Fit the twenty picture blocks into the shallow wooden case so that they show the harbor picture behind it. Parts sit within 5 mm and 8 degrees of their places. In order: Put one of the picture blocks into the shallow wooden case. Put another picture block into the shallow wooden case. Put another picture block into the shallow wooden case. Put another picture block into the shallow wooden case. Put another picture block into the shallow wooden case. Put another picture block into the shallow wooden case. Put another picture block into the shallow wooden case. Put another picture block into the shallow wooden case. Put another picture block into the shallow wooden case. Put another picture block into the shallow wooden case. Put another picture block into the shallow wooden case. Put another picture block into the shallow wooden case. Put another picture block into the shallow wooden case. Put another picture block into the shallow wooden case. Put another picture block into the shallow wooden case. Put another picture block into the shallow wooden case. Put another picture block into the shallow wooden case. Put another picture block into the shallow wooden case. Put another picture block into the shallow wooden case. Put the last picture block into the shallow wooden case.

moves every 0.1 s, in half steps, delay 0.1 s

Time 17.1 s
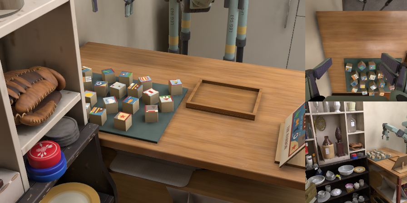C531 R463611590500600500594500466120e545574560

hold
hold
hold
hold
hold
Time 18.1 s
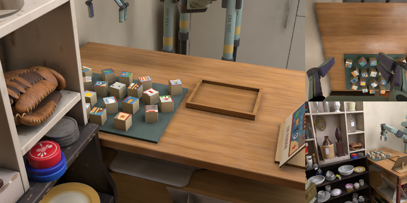C531 R460613580500600500594500466106e544576559

R482532385500502500460
R482538388498502501460
R482542388497500499462
R482550388497500499500
R479556384
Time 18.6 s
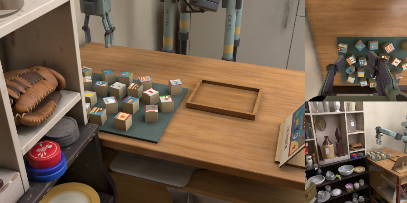C531 R455622552501600501594500466061e542585555

R481562383
R481562391
R482560399
R485556412497502502500
R490540437
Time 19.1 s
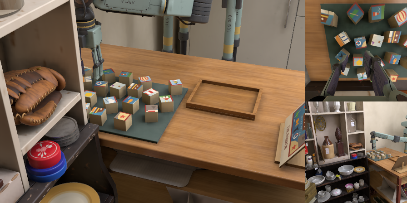C531 R451638524501600501594500466046e535594553

R494520466
R495506489498500501500
hold
hold
hold
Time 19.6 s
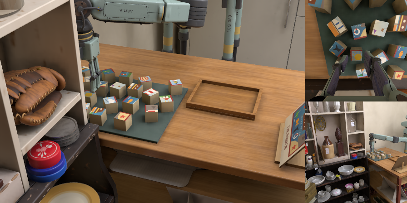C531 R450642517500600500594500465046e531597553

hold
R501520497
R501540497
R501538497
R500518500500500500486
R499504503
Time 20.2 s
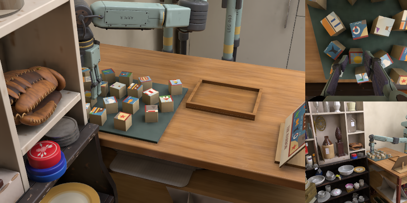C531 R450648517500600500594500465046e532600552

hold
hold
hold
hold
hold
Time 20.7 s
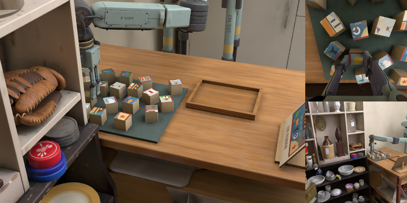C531 R450648517500600500594500465037e532600552

R500478500
R501454502
R504434502500496500500
R514434500500490500500
R542452494500468500500
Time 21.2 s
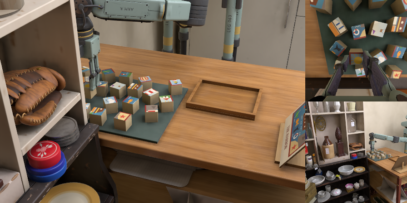C531 R450639517500600500594500467037e532596553

R573476491500444500500
R596492490500426500500
R604496492502420499500
R609496491502416499500
R609494488502414499500
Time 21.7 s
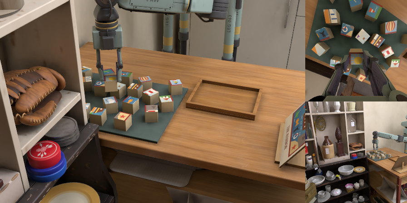C531 R468633516500600499599500514037e548592554

R608494489501416502500
R609496491500416500500
R610498490502414499500
R608500489502416499500
R608502489500416500500
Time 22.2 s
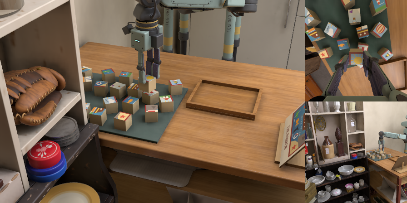C531 R497632513500600499561501579037e572589560

R610502490500414500500
R609502491500414500500
R610504490502414499500
R610504490500414500500
R608504489500416500500
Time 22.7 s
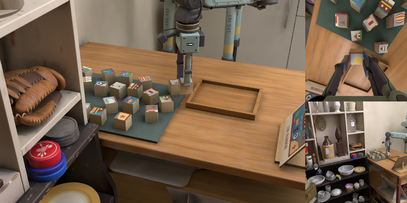C531 R528633510500600500482500598037e590587571

R610506490500416500500
R610508490502416499500
R609508488500416500500
R605508489499422498500
R595508493499438498500
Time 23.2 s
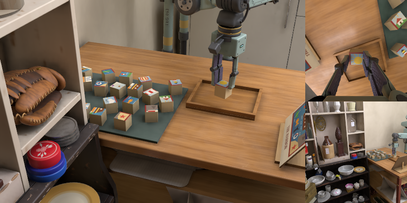C531 R556635507500600500419500559037e603585583

R582508494500456500500
R556506494500476500500
R528502496
R511500498
hold
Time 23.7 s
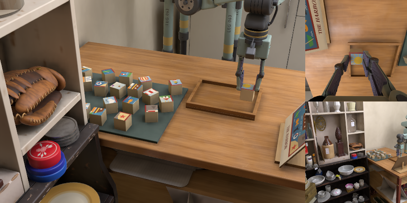C531 R571636506500600500406500535037e608586588

hold
hold
hold
R499522498
R499544496
R499552496
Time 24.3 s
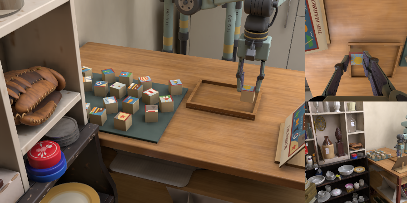C531 R572639506500600500406500535037e608586588

R501542497
R501530497
R504520495
R502510496
R501504497500500500510
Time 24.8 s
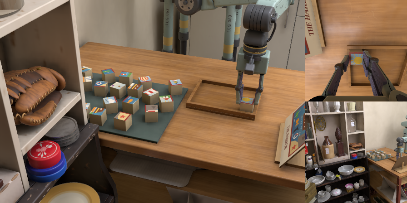C531 R572648504500600500406500535037e609591587

R500502500500500500509
hold
hold
hold
hold
R500482500
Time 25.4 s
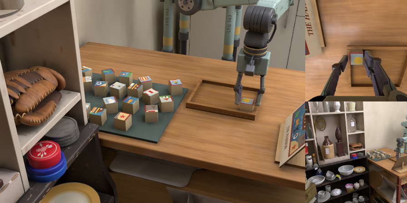C531 R572648504500600500406500535046e609591587

R494464499500498500500
R471456502500492500500
R442462507500484500497
R407470508500474500500
R380476509500466500500
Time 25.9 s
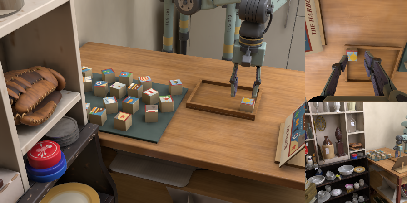C531 R567641505500600500405500530045e606587586

R367486513500462500500
R364496515500462500500
R363508513501462502500
R365516512501464502500e441516446
R381524511501472502500e444526448
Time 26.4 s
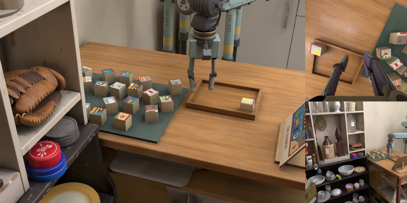C531 R533638508500600500400500498043e593581576

R398524509500480500500e448520457
R432518506498488501500
R463510505
R488504500
hold
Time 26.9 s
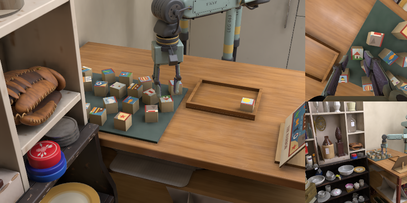C531 R511643510500600500402500482043e582585566

R500500500
hold
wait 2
R502518499
R503534501502500499500
R501532502
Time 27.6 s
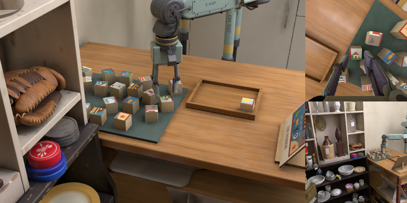C531 R510644510500600499402500482043e582585566

R500516500500500500489
hold
R501502497
hold
hold
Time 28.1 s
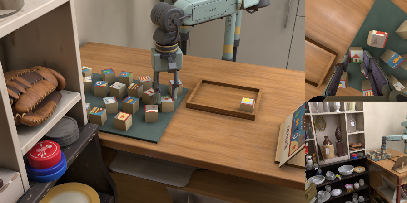C531 R511648510500600500402500482037e582587566

R500500500
hold
R500496500
R500478500
R502454499
R506436501500502500500
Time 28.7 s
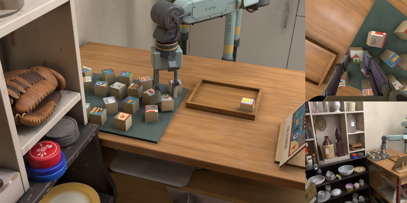C531 R511647510500600500402500482037e582587566

R517434503500504500500
R550452503500514500500
R585474506500522500500
R613488508502528499500
R626492511502534499500
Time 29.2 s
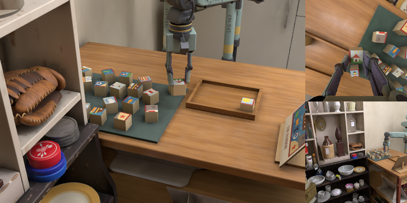C531 R523634511500600499400500493037e587581571

R629498511502534499500
R632504512500534500500
R632510512500534500500
R629512511500534500500
R615516508502526499500
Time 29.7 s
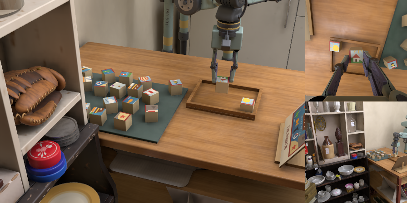C531 R553634514499600500402500521037e606585587

R598514508501518497500
R565512505
R535506503499504498500
R514502500
hold
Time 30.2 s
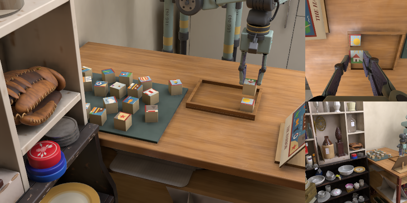C531 R575637515500600500406500535037e614589596

R500500500
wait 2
R497522499
R497542499501500502500
R499550498
R501542497
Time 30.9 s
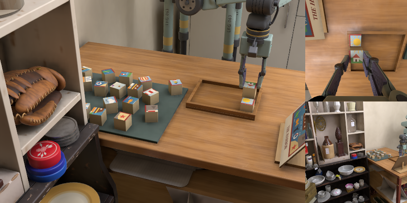C531 R575641515500600500406500535037e615591596

R502530496
R504520495
R502510496
R502504499500500500510
R500502500500500500509
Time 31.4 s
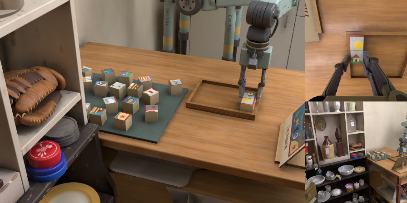C531 R576648514500600500406500535037e615595595

hold
hold
hold
hold
R500482500
R494464499
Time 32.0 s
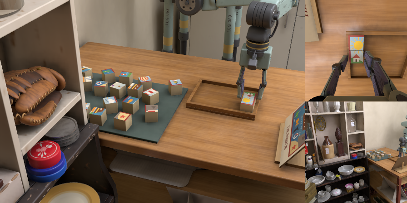C531 R576648514500600500406499535046e615595595

R470458498499494498500
R440468496500488500497
R402476492500482500500
R376480490500476500500
R361484488500474500500
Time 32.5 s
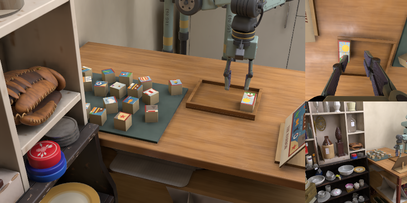C531 R561640513500600500403500526043e611590591

R361488488500474500500
R359492489500474500500e426490431
R358494490500472500500e419490434
R361500488500472500500
R363504487498474501500
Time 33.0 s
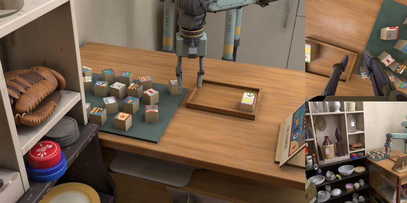C531 R528637511501600500400501504043e592585573

R359508489499474503500
R359510489499474503500
R361514488498474501500
R361516488498476501500
R376516490498480501500
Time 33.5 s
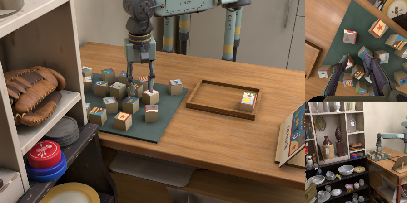C531 R488640508500600500402500478043e565584560

R395516492498486501500
R429512494
R460508497500498500500
R489504498
hold
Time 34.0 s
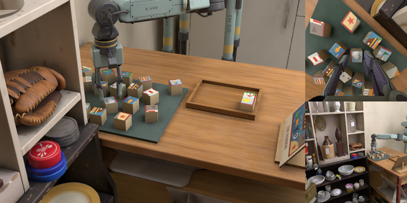C531 R468643506500600500405501470043e544587555

R501500497498500501500
hold
hold
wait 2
R501516502
R502532503
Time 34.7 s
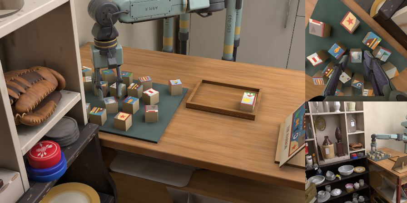C531 R468643506500600500405500470043e544587555

R501532502
R500516500500500500489
R500504500
R502502499
hold
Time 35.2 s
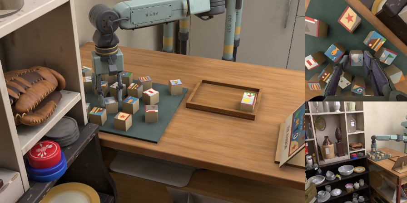C531 R468648506500600500405500470038e545589554

hold
hold
hold
hold
R500478500
R502454499
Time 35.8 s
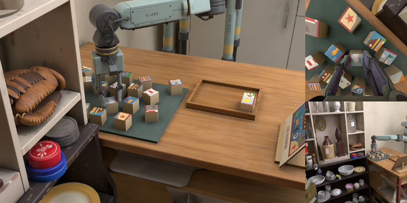C531 R469648506500600500405500470037e545589554

R504434499501504502500
R514434500500512500500
R543454500500532500500
R573476502500554500500
R599490502500570500500
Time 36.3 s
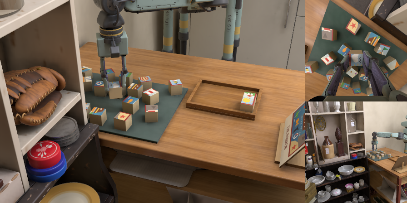C531 R475634506500600500401500485037e547583556

R613492505500582500500
R616494506502586499500
R616496506502586499500
R615498504502586499500
R615500504502586499500
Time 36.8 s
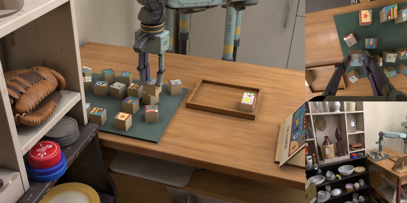C531 R503633507499600500416500555037e572585562

R615502504502586499500
R615504504500586500500
R615508504500584500500
R618510504500586500500e568516546
R615512504501584497500e563506552
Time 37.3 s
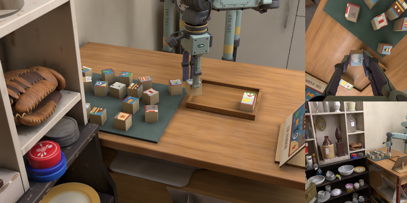C531 R533634508499600500478500597037e593590572

R610510504499578498500e552506547
R600510504500564500500e545510543
R588510502502546499500e537516535
R560506501502526499500
R534504501
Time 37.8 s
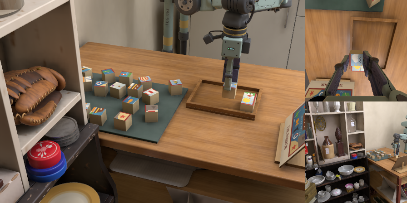C531 R559636509499600500533500595037e606593583

R512502500499502498500
hold
hold
hold
hold
R500520500
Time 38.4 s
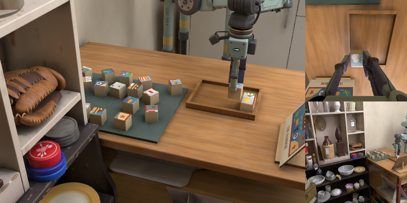C531 R562637509500600500535500594037e608594585

R500540500
R502550499
R502542496
R502530496
R501518494
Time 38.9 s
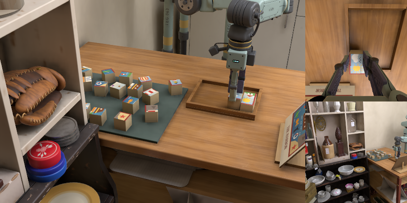C531 R562646509500600500535500594037e609598585

R499510496
R499504498500500500510
R500502500500500500509
hold
hold
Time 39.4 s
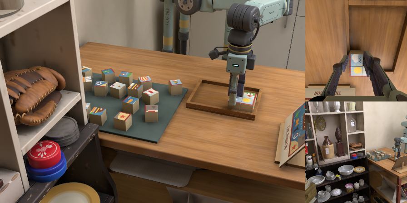C531 R562648508500600500535500594046e609600585

hold
hold
R500482500
R494464499
R472460497500498500500
R445468496500496500500
